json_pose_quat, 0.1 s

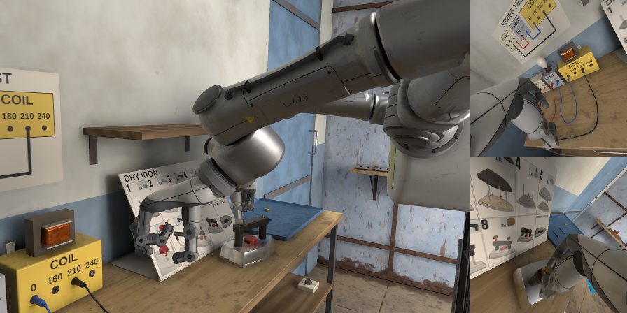R 525 69 120, 0 0 -100, 28 -96 0, 9, tips 17 33 121, 18 68 124, 7 47 69, -11 45 61. L 455 552 210, 13 11 -99, -94 -29 -16, 19, tips 16 -26 122, 17 -75 123, 6 -47 80, -11 -43 71. Base. Camera 137 999 448, 40 -91 -13, -91 -40 3
{"right": {"position": [0.525, 0.069, 0.120], "rotation": [0.001, -0.990, -0.143, 0.001], "gripper": 0.009, "thumb": [0.017, 0.033, 0.121], "index": [0.018, 0.068, 0.124], "middle": [0.007, 0.047, 0.069], "ring": [-0.011, 0.045, 0.061]}, "left": {"position": [0.455, 0.552, 0.210], "rotation": [0.082, -0.802, 0.591, -0.021], "gripper": 0.019, "thumb": [0.016, -0.026, 0.122], "index": [0.017, -0.075, 0.123], "middle": [0.006, -0.047, 0.080], "ring": [-0.011, -0.043, 0.071]}, "base": [0.000, 0.000, 0.000]}

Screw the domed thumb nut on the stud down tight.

{"right": {"position": [0.525, 0.070, 0.120], "rotation": [0.000, -1.000, 0.006, 0.002], "gripper": 0.000, "thumb": [0.017, 0.040, 0.120], "index": [0.020, 0.058, 0.120], "middle": [0.007, 0.048, 0.069], "ring": [-0.011, 0.045, 0.060]}, "left": {"thumb": [0.015, -0.026, 0.122], "middle": [0.007, -0.047, 0.080], "ring": [-0.011, -0.044, 0.071]}, "base": [0.000, 0.000, 0.001]}
